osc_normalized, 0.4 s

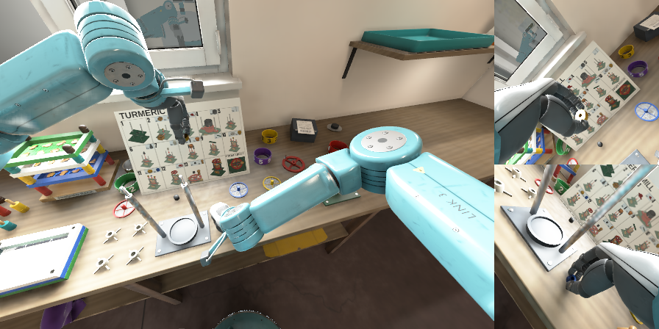R 391 76 16, 0 0 -100, 86 50 0, 11, tips 15 34 124, 25 60 126, 7 59 125. L 512 162 283, 0 0 -100, -98 -18 0, 19, tips 14 -28 124, 23 -62 125, 6 -62 126. Base. Head 0 45. Camera 167 0 521, 71 0 -71, 0 -100 0

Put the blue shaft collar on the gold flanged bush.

[0.003, -0.003, 0.100, 0.000, 0.000, 0.000, 1.00, 0.000, 0.000, 0.000, 0.000, 0.000, 0.000, 0.000, 0.000, 0.000, 0.000, 0.000, 0.000, 0.000, 0.000, 0.000, 0.91, 0.000, 0.000, 0.000, 0.000, 0.000, 0.000, 0.000, 0.000, 0.000, 0.000, 0.000, 0.000, 0.000, 0.000]
